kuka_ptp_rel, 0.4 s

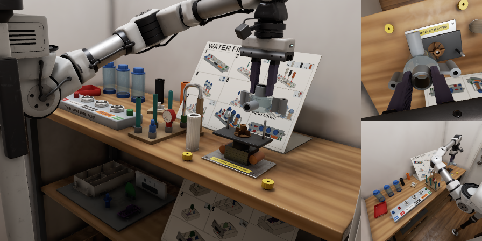R joints 4 113 77 81 69 105 -90, 598 -401 199, 0 0 -100, 1 100 0, 29. Torso joints 549. Base. Camera -127 -759 365, 73 61 -31, 65 -76 5

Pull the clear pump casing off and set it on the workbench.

PTP_REL {A1 15.72, A2 -0.02, A3 6.02, A4 -18.97, A5 3.45, A6 0.92, A7 4.81}
GRIP(17.7)
